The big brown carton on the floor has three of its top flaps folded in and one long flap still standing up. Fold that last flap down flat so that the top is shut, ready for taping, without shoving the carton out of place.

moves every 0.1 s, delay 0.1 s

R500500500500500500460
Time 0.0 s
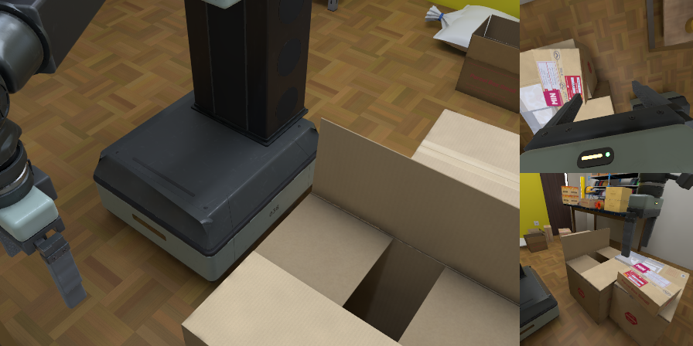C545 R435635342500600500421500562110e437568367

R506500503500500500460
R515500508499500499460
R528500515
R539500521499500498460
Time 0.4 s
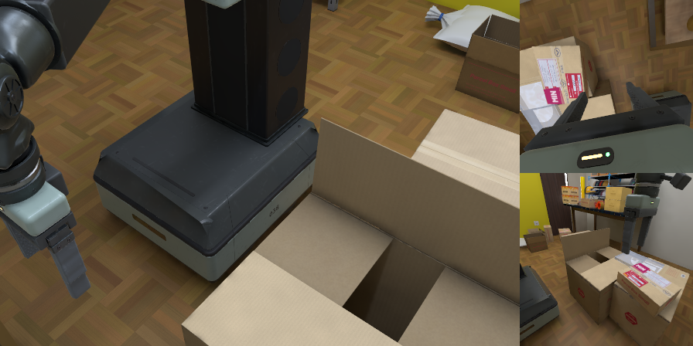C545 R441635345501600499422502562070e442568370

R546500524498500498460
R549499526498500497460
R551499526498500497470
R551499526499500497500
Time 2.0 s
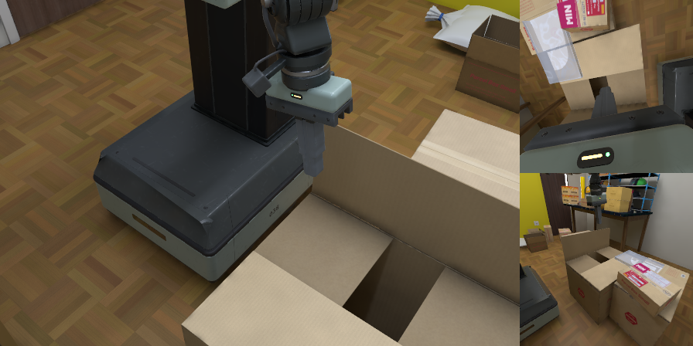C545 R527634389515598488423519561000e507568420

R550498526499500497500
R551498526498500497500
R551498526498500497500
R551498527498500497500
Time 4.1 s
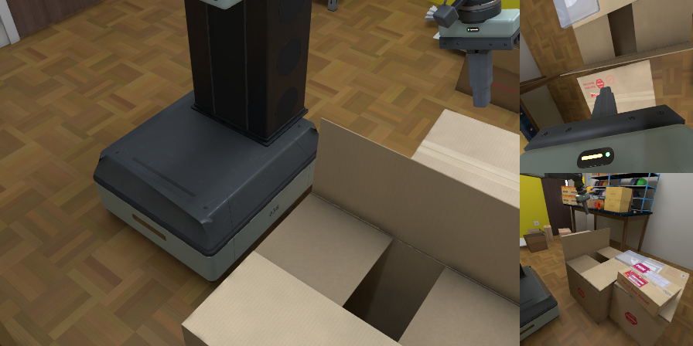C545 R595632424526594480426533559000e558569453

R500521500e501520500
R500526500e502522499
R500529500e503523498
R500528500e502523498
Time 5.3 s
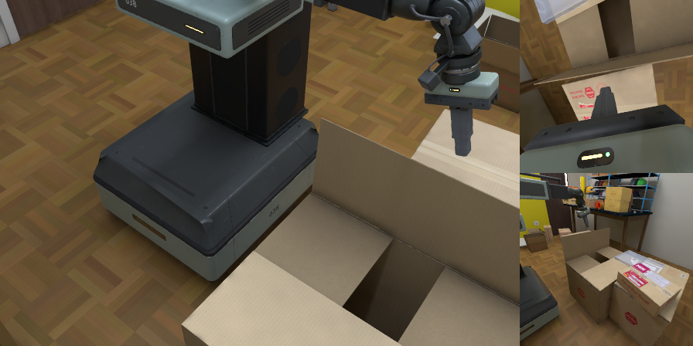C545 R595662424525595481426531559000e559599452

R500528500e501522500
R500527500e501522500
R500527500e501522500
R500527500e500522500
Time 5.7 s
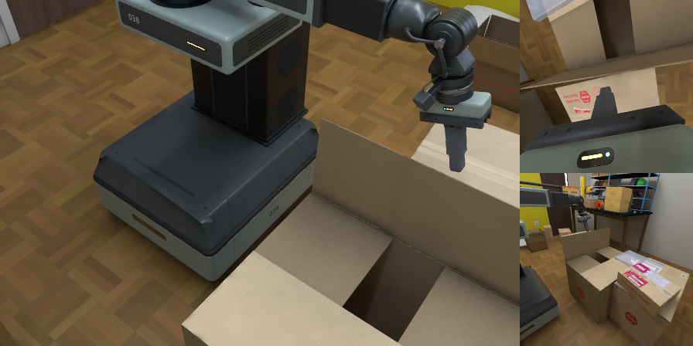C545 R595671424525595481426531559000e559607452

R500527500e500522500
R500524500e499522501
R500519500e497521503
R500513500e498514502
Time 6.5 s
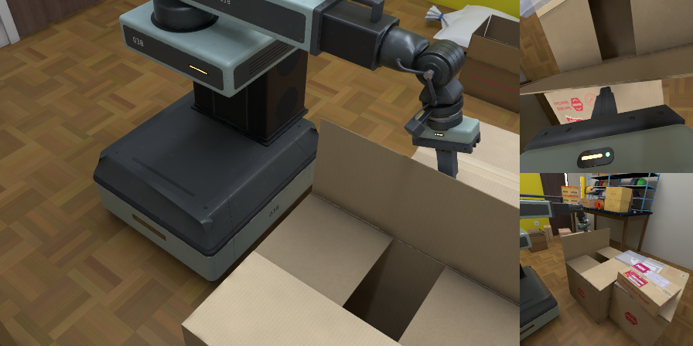C545 R595684424526594480426533559000e558620453

R493500492499500500500
R486500483499500501500
R479500473499500501500
R473499465498500502500
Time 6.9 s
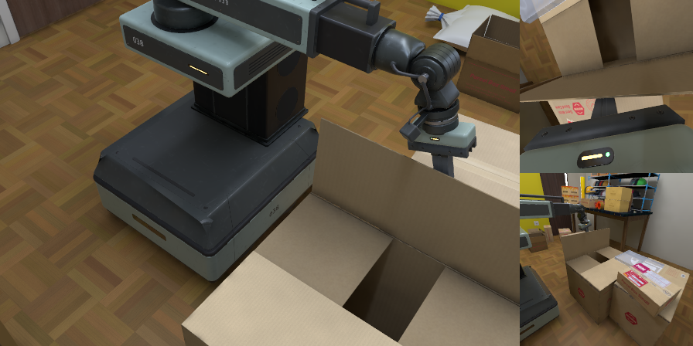C545 R590684418525594479426533558000e554621448

R470499461498501502500
R470499462498501502500
R471500463497500502500
R473500466
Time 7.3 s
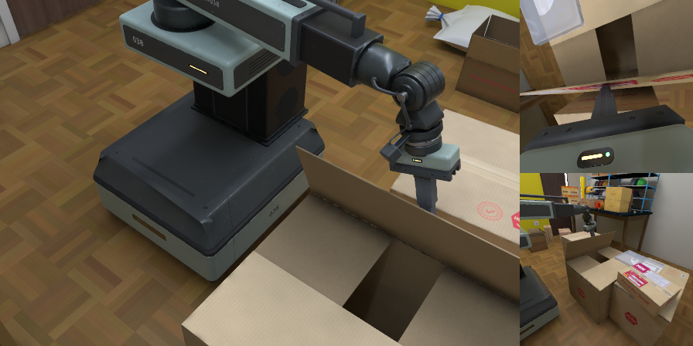C545 R577684402522594476425533557000e545620436

R478500472498501501500
R484499480498501501500
R491499489
hold
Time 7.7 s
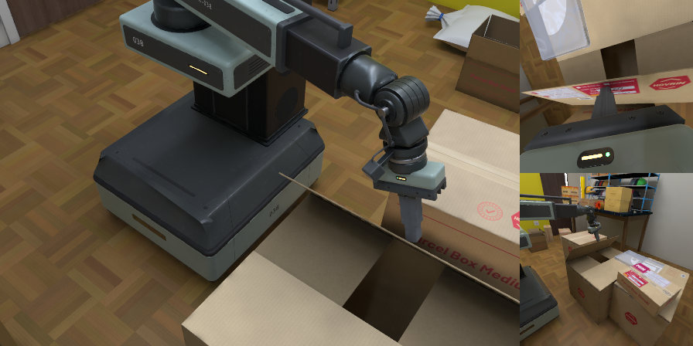C545 R570684393521594474425533557000e540621429

hold
hold
R500501500
R500506500e501506500
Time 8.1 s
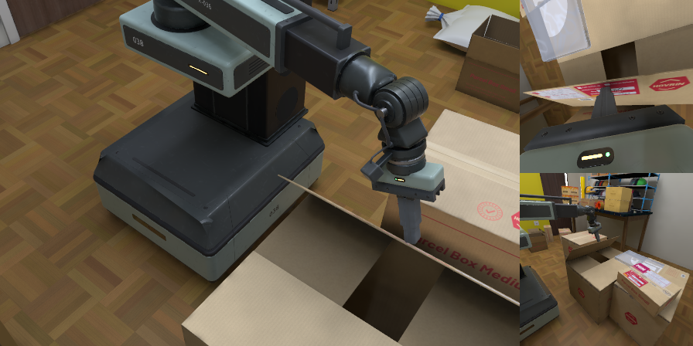C545 R570684393521594473425533557000e540621429

R500513500e501513500
R501519500e501519500
R500525500e502521498
R500530500e504523496
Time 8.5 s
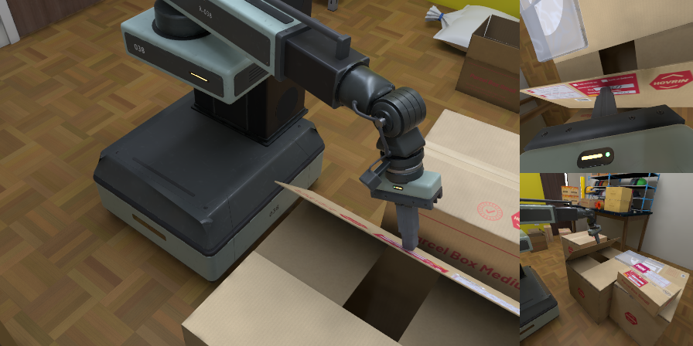C545 R570690393521594474425533557000e540625429

R500529500e503523497
R500527500e501522499
R500528501e501522500
R500528500e501522499
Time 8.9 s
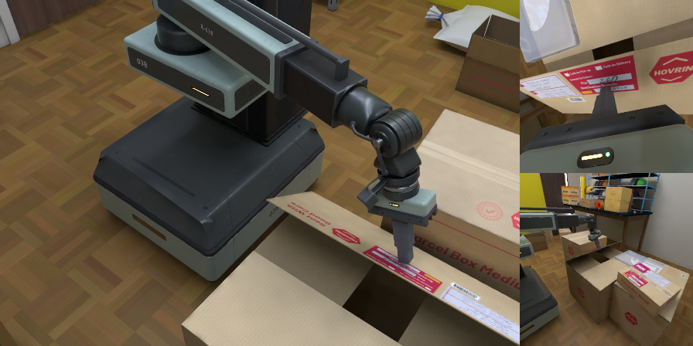C545 R570701393520595475425532558000e541638429

R500527500e501522499
R500528500e501522499
R500527500e501522499
R500528500e501522499
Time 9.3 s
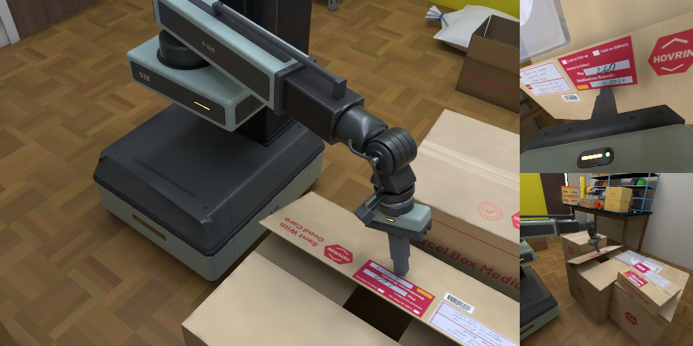C545 R570711393520595475425532558000e541648429

R500527500e501522499
R500524500e499522501
R500518500e498519503
R500510500e499510502
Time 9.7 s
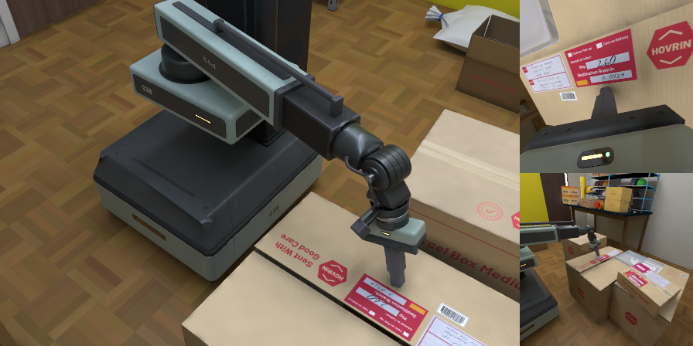C545 R570720393521594474425532557000e540655429

hold
hold
hold
R500498500e501497499
R500492500e501491499
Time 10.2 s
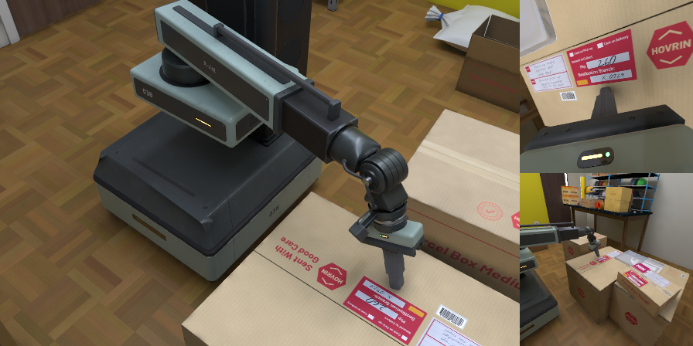C545 R570721393522594473425533557000e540658430

R500483500e501483500
R500475500e500478501
R500470500e498477503
R500471500e498477503
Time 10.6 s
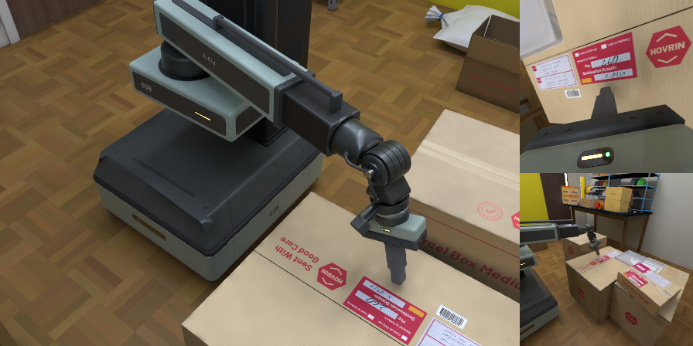C545 R570713393522594473425534557000e540649430

R500471500e499477501
R500473500e500478500
R500473500e500478500
R500474500e501478499
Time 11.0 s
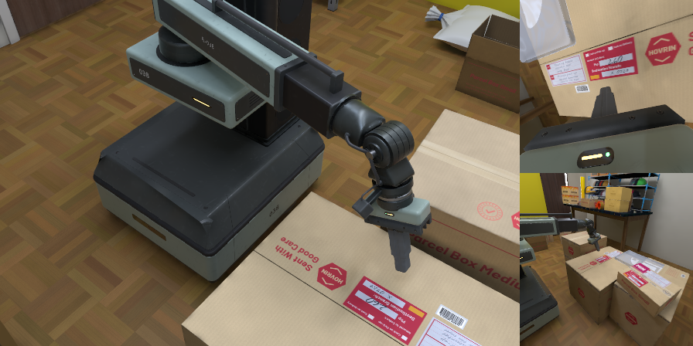C545 R570703393522594472425534557000e539639430

R500478500e502478497
R500486500e503485497
hold
hold
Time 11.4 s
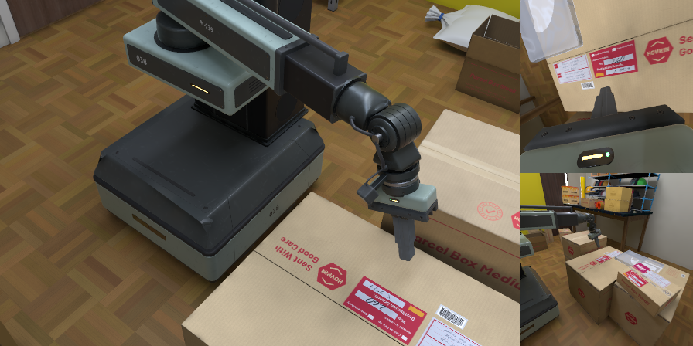C545 R570696393521594474425533557000e540633429

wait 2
R500500500500500500540
R500500500500500500540
R500500500500500500540
R500500500500500500540
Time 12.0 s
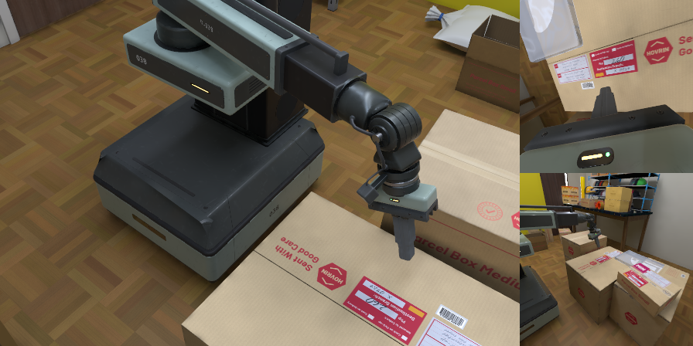C545 R570696393521594474425533557000e540633429

R500500500500500500540
R500500500500500500540
R500500500500500500540
R500500500500500500531
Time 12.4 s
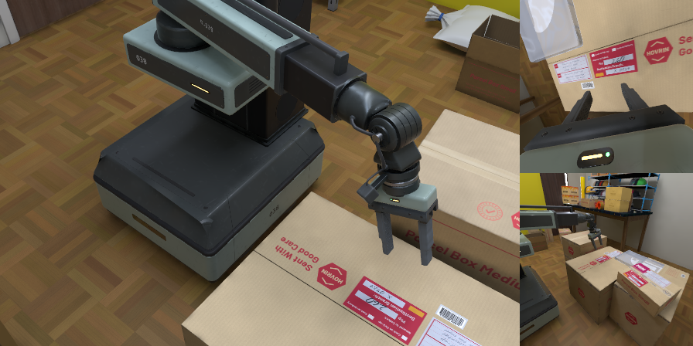C545 R570696393521594474425533557090e540633429

hold
hold
hold
hold
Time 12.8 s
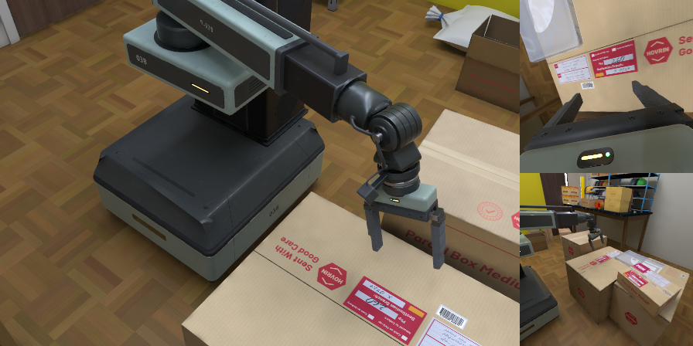C545 R570696393521594474425533557110e540633429

hold
hold
hold
hold
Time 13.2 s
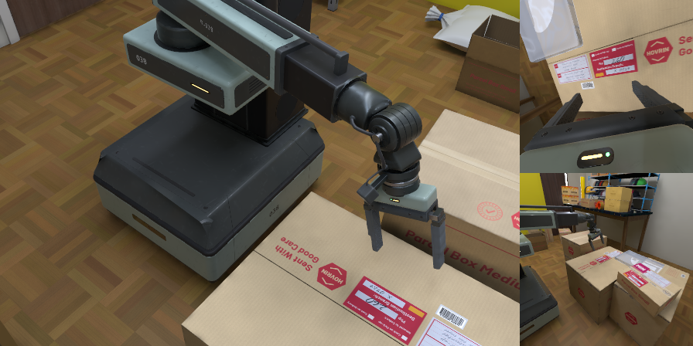C545 R570696393521594474425533557110e540633429

hold
hold
hold
hold
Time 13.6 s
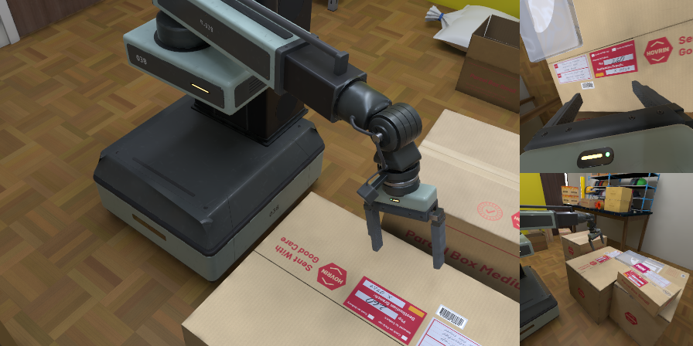C545 R570696393521594474425533557110e540633429

done
